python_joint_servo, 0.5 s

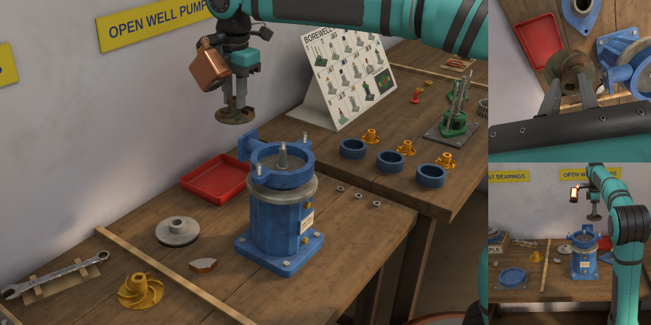R joints 16 3 91 0 87 -81, 662 -173 1020, 0 0 -100, -91 42 0, 27. Camera 348 779 1480, 25 -81 -53, -96 -29 -1
arm.servo_j([0.280, 0.047, 1.580, -0.001, 1.516, -1.420])
arm.gripper.move(0.027)

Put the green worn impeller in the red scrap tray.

arm.servo_j([0.327, 0.164, 1.675, -0.004, 1.297, -1.604])
arm.gripper.move(0.017)
